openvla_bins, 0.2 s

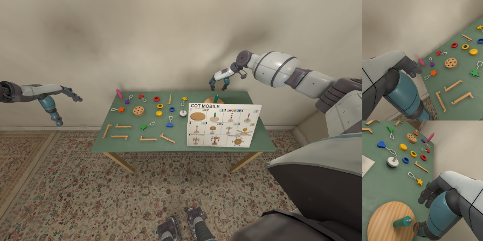R 276 -241 895, 10 49 87, -97 -16 20, 47, tips 21 24 153, 34 92 155, 9 92 155. L -511 -50 549, -1 58 81, -5 81 -58, 119, tips 22 14 152, 30 -130 154, 6 -130 154. Base. Head -20 54. Camera 775, 0 -59 -81

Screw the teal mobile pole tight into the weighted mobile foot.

133 127 145 113 99 105 101 128 128 128 128 128 128 128 128 128 128 128 128 128 128 128 255 128 128 128 128 128 128 128 128 128 128 128 128 128 128
